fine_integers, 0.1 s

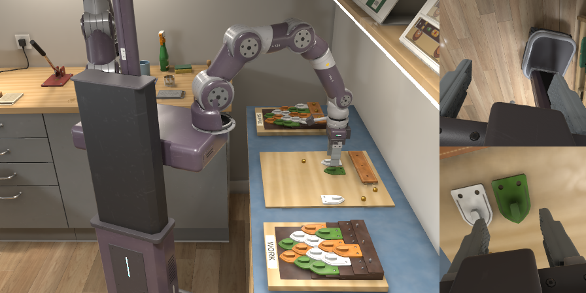R 334 -512 64, 0 1 -100, -94 -34 0, 62. L 365 377 263, 0 0 -100, 0 -100 0, 94. Base. Camera -1066 -697 849, 81 35 -47, 39 -92 -3
33374,-51178,6384,-25652,18047,63,6190,36489,37734,26286,31411,-13,19,9400,0,0,0

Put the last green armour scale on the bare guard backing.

33259,-51223,5587,-25812,17825,82,2990,36523,37760,26265,31405,-13,33,9400,8,3,4
